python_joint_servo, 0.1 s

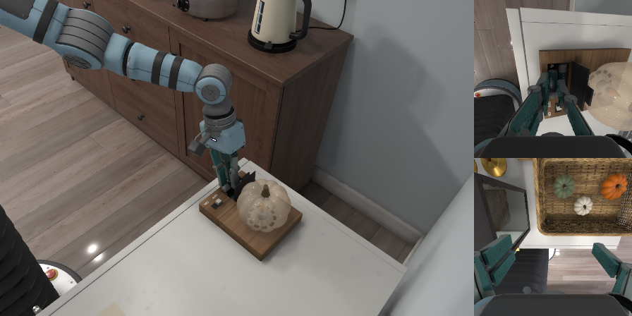R joints 70 0 45 0 -115 0, 553 -212 276, 0 0 -100, 0 -100 0, 120. L joints 36 40 35 40 -69 56, 438 536 53, 24 0 -97, 97 0 24, 13. Torso joints 488. Camera 803 109 699, -44 54 -72, 74 67 5
right.servo_j([1.216, 0.000, 0.792, 0.000, -2.008, 0.001])
right.gripper.move(0.120)
left.servo_j([0.628, 0.696, 0.612, 0.691, -1.197, 0.970])
left.gripper.move(0.013)
torso.move(0.488)

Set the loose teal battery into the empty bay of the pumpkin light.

right.servo_j([1.217, -0.001, 0.790, 0.000, -2.007, 0.001])
left.servo_j([0.643, 0.688, 0.578, 0.682, -1.177, 0.957])
left.gripper.move(0.007)
